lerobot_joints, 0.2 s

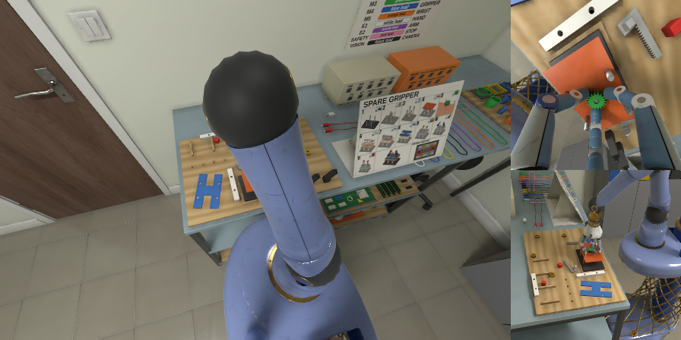R joints -48 22 -54 134 31 36 31, 380 0 88, 1 0 -100, 50 -87 1, 28, tips 0 -20 146, 19 11 146, -20 12 146. Torso joints 518. Base. Head -15 57. Camera 7 133 728, 52 -14 -84, -27 -96 0
{"j1.pos": -48.4, "j2.pos": 22.1, "j3.pos": -53.9, "j4.pos": 134.3, "j5.pos": 31.1, "j6.pos": 35.8, "j7.pos": 30.6, "grip.pos": 19, "thumb_x.pos": 0.0, "thumb_y.pos": -20.5, "thumb_z.pos": 145.8, "index_x.pos": 19.1, "index_y.pos": 10.7, "index_z.pos": 146.0, "middle_x.pos": -19.7, "middle_y.pos": 11.8, "middle_z.pos": 145.8, "t1.pos": 517.5, "forward.pos": 0.0, "left.pos": 0.0, "turn_left.pos": 0.0, "pan.pos": -15.4, "tilt.pos": 57.2}

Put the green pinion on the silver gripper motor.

{"j1.pos": -50.1, "j2.pos": 20.9, "j3.pos": -55.7, "j4.pos": 134.0, "j5.pos": 29.2, "j6.pos": 37.0, "j7.pos": 32.3, "grip.pos": 22, "thumb_x.pos": 0.0, "thumb_y.pos": -22.5, "thumb_z.pos": 145.8, "index_x.pos": 20.4, "index_y.pos": 11.3, "index_z.pos": 146.1, "middle_x.pos": -20.2, "middle_y.pos": 11.9, "middle_z.pos": 146.0, "t1.pos": 517.6, "forward.pos": 0.1, "left.pos": 0.0, "turn_left.pos": 0.0, "pan.pos": -15.4, "tilt.pos": 57.2}
